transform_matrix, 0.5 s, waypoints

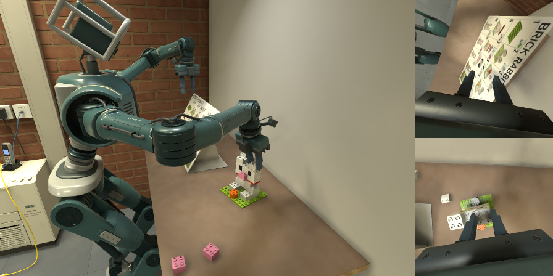R 532 -303 899, 25 7 -97, 29 -96 0, 30. L 406 163 1076, 0 0 -100, 96 28 0, 40. Base. Camera 163 -903 1287, 28 88 -39, 95 -31 0
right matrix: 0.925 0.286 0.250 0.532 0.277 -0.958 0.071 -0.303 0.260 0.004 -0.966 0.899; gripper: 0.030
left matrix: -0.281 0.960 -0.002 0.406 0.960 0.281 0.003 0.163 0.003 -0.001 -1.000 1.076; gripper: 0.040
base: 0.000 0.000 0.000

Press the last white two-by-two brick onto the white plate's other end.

right matrix: 0.926 0.280 0.252 0.531 0.271 -0.960 0.070 -0.303 0.261 0.003 -0.965 0.892; gripper: 0.020
left matrix: -0.282 0.959 -0.010 0.406 0.959 0.282 0.015 0.163 0.017 -0.005 -1.000 1.076
